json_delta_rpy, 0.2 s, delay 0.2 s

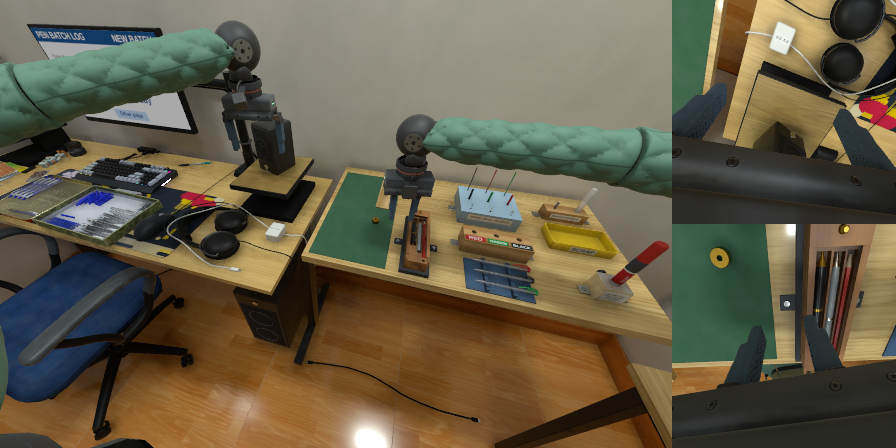R 681 -94 90, -7 -1 -100, 4 -100 0, 40. L 734 286 235, 0 0 -100, 0 100 0, 110. Camera 147 12 524, 74 9 -67, 13 -99 0

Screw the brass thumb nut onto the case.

{"right": {"position": {"x": 21.8, "y": 21.3, "z": -18.3}, "rotation": {"roll": 0.2, "pitch": -1.4, "yaw": 4.4}}, "left": {"position": {"x": -0.3, "y": 0.8, "z": 0.0}, "rotation": {"roll": 0.0, "pitch": 0.0, "yaw": 0.1}}}
